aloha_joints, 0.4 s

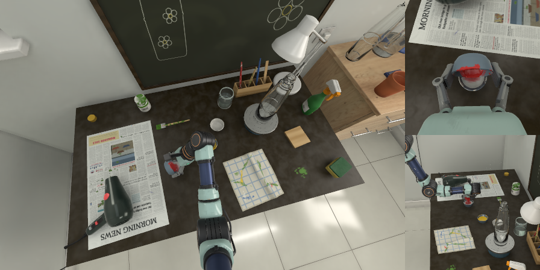R joints 7 16 81 43 -109 80, 403 99 73, -15 67 -72, 98 21 0, 74. Torso joints 277. Base. Camera 254 -13 784, 35 -8 -93, -23 -97 0
[0.131, 0.285, 1.411, 0.756, -1.897, 1.402, 0.77, 0.277, 0.000, 0.000, 0.000]

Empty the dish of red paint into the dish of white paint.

[0.241, 0.311, 1.225, 0.976, -1.875, 1.333, 0.67, 0.277, 0.000, 0.000, 0.000]
